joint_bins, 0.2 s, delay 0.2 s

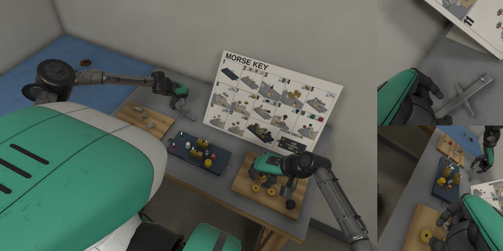R joints 73 75 -77 109 111 -59 -53, 431 -240 77, 0 0 -100, 23 97 0, 10, tips 16 29 124, 15 65 125, 6 43 74, -10 40 66, -21 39 59. L joints 103 31 -123 75 70 -37 42, 654 171 35, 5 15 -99, -96 29 0, 19, tips 15 -23 124, 15 -69 125, 6 -43 74, -10 -40 66, -21 -39 59. Torso joints 282. Base. Camera -45 -220 849, 58 28 -77, 44 -90 1

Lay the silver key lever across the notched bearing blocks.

128 128 128 128 128 128 128 28 128 128 128 128 128 128 128 128 128 128 128 128 128 128 128 126 127 128 127 126 129 130 16 128 128 128 128 128 128 128 128 128 128 128 129 128 127 128 128 128 128 128
